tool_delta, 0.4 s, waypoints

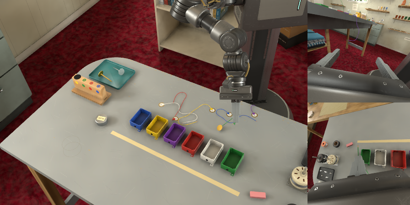R 216 1004 822, -4 75 -66, -96 17 24, 0. L 675 1317 1089, -99 13 7, 7 3 100, 110. Camera 2062, -6 73 68, 100 8 0

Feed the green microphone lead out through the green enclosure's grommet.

R499522591492491502501 L500500500
